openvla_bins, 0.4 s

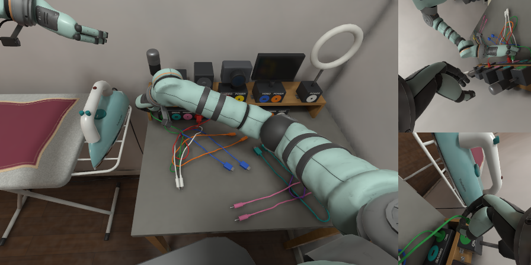R -161 -73 643, 5 23 97, -98 -17 10, 0, tips 15 31 90, 16 44 91, 6 38 53. L -244 -232 456, 43 -23 87, -85 -44 30, 20, tips 13 -23 105, 18 -55 105, 4 -56 105. Base. Head -19 46. Camera 606, 3 -61 -79

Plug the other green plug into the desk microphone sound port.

137 129 152 128 121 117 1 128 128 128 128 128 128 128 128 128 128 128 128 128 128 128 64 128 128 128 128 128 128 128 128 128 128 128 128 128 128
